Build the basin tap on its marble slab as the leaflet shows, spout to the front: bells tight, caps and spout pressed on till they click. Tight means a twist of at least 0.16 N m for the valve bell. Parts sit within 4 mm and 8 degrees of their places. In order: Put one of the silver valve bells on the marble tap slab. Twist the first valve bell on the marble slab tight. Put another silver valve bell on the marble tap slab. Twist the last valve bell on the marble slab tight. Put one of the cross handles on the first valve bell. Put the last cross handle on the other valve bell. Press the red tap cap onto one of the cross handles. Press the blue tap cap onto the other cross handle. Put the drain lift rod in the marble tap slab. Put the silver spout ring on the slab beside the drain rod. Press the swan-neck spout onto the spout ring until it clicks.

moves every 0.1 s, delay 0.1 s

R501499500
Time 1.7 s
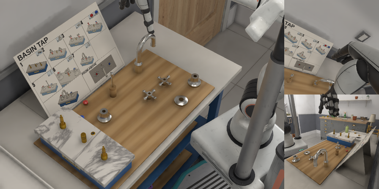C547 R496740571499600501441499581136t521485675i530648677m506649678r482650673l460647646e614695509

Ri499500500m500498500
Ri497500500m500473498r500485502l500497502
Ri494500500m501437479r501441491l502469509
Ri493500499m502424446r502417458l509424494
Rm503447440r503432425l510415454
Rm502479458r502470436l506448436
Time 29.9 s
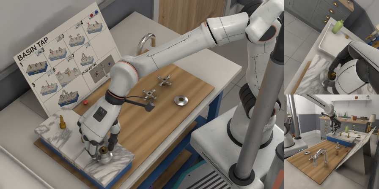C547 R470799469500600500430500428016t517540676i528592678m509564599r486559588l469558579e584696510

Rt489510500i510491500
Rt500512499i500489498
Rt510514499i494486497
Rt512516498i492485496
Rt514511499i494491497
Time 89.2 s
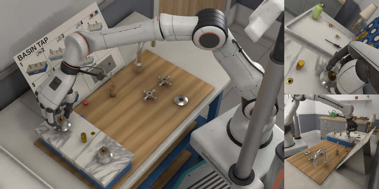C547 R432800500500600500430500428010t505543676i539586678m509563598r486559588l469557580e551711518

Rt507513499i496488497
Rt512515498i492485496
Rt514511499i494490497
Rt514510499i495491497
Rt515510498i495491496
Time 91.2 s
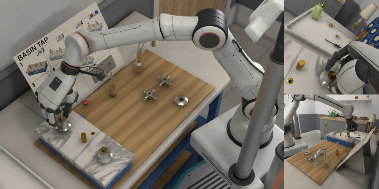C547 R432800500500600500430500428007t502545676i540584678m509563598r486559588l469557580e551711518

Rt511515498i493486496
Rt513516498i493486496
Rt514511499i495491497
Rt514510498i494492496
Rt515511497i494492496
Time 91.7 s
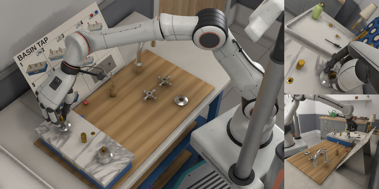C547 R432800501500600500430500429001t505548677i537578678m509563598r486559588l469557580e551711518

Rt515512496i493491495
Rt515514496i493490495
Rt515515495i493489495
Rt515516495i495488495
Rt513517495i496487496
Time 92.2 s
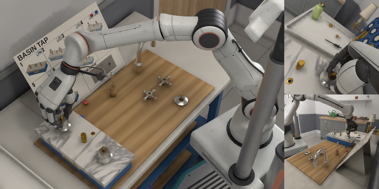C547 R432800500500600500430500428010t514543677i527585678m509563598r486559588l469557580e551711518

Rt511518495
Rt503499499i497504500
Rt501496500i499506500
Rt499496500i502505500
Rt492499500i508501500
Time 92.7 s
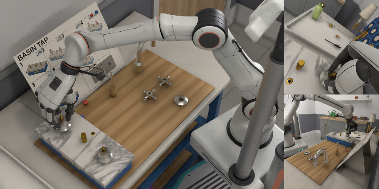C547 R432800500500600500430500428015t521540676i522590678m509563598r486559588l469557580e551711518

Rt485504500i514496500
Rt483509500i516492500
Rt489510500i511491500
Rt499511499i502490498
Rt508513499i494487497
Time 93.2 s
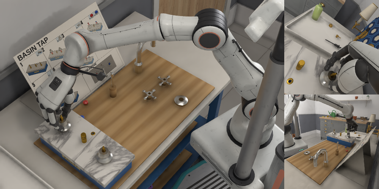C547 R432800500500600500430500428004t502547677i542583678m509563598r486559588l469557580e551711518

Rt513516498i492485496
Rt514511499i495491497
Ri495492497
Rt514511498
Rt514511497i494492496
